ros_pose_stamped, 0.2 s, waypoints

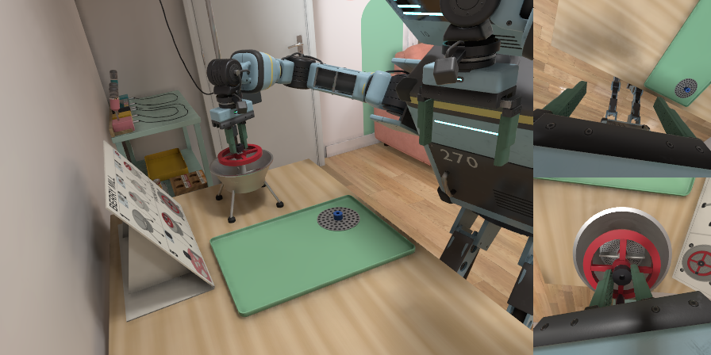R 474 -489 1045, 0 0 -100, 100 8 0, 29. L 414 124 1185, 0 0 -100, 0 -100 0, 110. Base. Camera 933 425 1442, -45 -77 -45, -82 56 -14
right_pose: {position: {x: 0.4739, y: -0.4893, z: 1.0451}, orientation: {x: -0.678, y: -0.735, z: 0.003, w: 0.000}}
right_gripper: {position: 0.0285}
left_pose: {position: {x: 0.4137, y: 0.1241, z: 1.1854}, orientation: {x: 1.000, y: 0.000, z: 0.000, w: 0.001}}
left_gripper: {position: 0.1100}
base: {forward: 0.0000, left: 0.0000, turn_left: 0.000}

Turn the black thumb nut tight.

right_pose: {position: {x: 0.4737, y: -0.4893, z: 1.0452}, orientation: {x: -0.838, y: -0.545, z: 0.003, w: 0.001}}
right_gripper: {position: 0.0005}
left_pose: {position: {x: 0.4141, y: 0.1239, z: 1.1853}, orientation: {x: 1.000, y: 0.000, z: 0.000, w: 0.000}}
base: {forward: -0.0001, left: -0.0001, turn_left: 0.000}
